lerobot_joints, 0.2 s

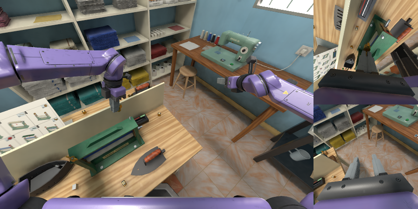R joints 135 79 48 115 51 49 30, 603 -349 324, 82 9 -57, 11 -99 0, 38. L joints 138 30 43 101 99 104 -27, 448 192 288, -24 18 -95, -64 -77 1, 4. Torso joints 832. Base. Head 0 50. Camera 127 0 703, 64 0 -77, 0 -100 0
{"right_j1.pos": 135.2, "right_j2.pos": 79.2, "right_j3.pos": 47.5, "right_j4.pos": 115.5, "right_j5.pos": 51.3, "right_j6.pos": 48.7, "right_j7.pos": 29.7, "right_grip.pos": 40, "left_j1.pos": 138.1, "left_j2.pos": 29.5, "left_j3.pos": 43.3, "left_j4.pos": 101.1, "left_j5.pos": 99.0, "left_j6.pos": 104.5, "left_j7.pos": -26.9, "left_grip.pos": 4, "t1.pos": 832.2, "forward.pos": 0.0, "left.pos": 0.0, "turn_left.pos": 0.0, "pan.pos": 0.0, "tilt.pos": 50.3}

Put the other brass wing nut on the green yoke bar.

{"right_j1.pos": 135.2, "right_j2.pos": 79.1, "right_j3.pos": 47.5, "right_j4.pos": 115.5, "right_j5.pos": 51.3, "right_j6.pos": 48.7, "right_j7.pos": 29.8, "right_grip.pos": 40, "left_j1.pos": 134.7, "left_j2.pos": 23.4, "left_j3.pos": 47.0, "left_j4.pos": 100.4, "left_j5.pos": 101.1, "left_j6.pos": 104.2, "left_j7.pos": -19.7, "left_grip.pos": 0, "t1.pos": 832.2, "forward.pos": 0.1, "left.pos": 0.0, "turn_left.pos": 0.0, "pan.pos": 0.0, "tilt.pos": 50.3}
